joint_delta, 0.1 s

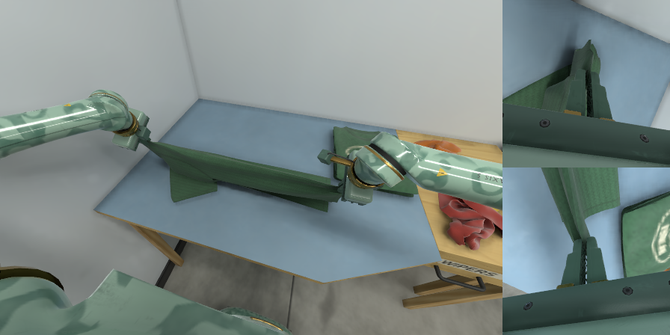R joints 88 37 -94 115 -152 98 -39, 487 -130 973, 39 0 -92, 92 1 39, 4. L joints 63 80 -68 105 76 -77 -31, 493 511 974, 44 27 -86, 89 1 46, 5. Torso joints 355. Base. Head 17 49. Camera 135 23 1388, 63 19 -75, 29 -96 0

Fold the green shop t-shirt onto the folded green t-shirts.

R480507489523483497523496 L473520488524470533516495 B500500500
